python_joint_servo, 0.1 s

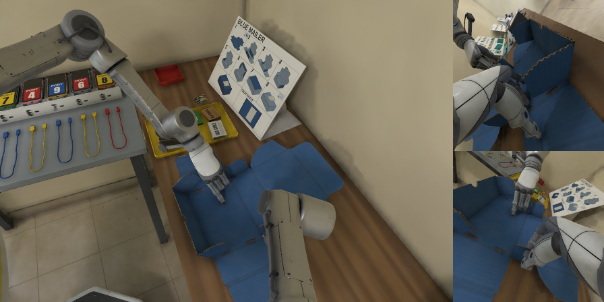R joints 70 48 -79 90 102 -42 -33, 675 -111 62, 0 1 -100, 20 98 1, 0, tips 18 43 122, 20 57 123, 7 48 68, -11 47 60. L joints 79 51 -118 94 -2 7 53, 627 107 14, 31 -4 -95, 4 100 -3, 79, tips 9 11 133, 26 -114 134, 6 -56 134, -12 -60 131. Torso joints 712. Base. Camera 371 -407 795, 34 59 -74, 86 -50 -1
right.servo_j([1.219, 0.841, -1.387, 1.575, 1.779, -0.728, -0.573])
right.gripper.move(0.000)
right.move_thumb(0.018, 0.043, 0.122)
right.move_index(0.020, 0.057, 0.123)
right.move_middle(0.007, 0.048, 0.068)
right.move_ring(-0.011, 0.047, 0.060)
left.servo_j([1.372, 0.885, -2.055, 1.635, -0.032, 0.117, 0.920])
left.gripper.move(0.079)
left.move_thumb(0.009, 0.011, 0.133)
left.move_index(0.026, -0.114, 0.134)
left.move_middle(0.006, -0.056, 0.134)
left.move_ring(-0.012, -0.060, 0.131)
torso.move(0.712)
base.move(0.000, 0.000, 0.000)

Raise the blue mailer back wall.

right.servo_j([1.238, 0.906, -1.496, 1.749, 1.546, -0.577, -0.376])
right.move_thumb(0.018, 0.054, 0.118)
right.move_index(0.022, 0.046, 0.117)
right.move_middle(0.007, 0.048, 0.069)
left.servo_j([1.389, 0.855, -2.102, 1.619, -0.030, 0.094, 0.934])
left.gripper.move(0.076)
left.move_thumb(0.008, 0.010, 0.133)
left.move_index(0.029, -0.107, 0.137)
left.move_middle(0.006, -0.056, 0.135)
left.move_ring(-0.012, -0.059, 0.131)
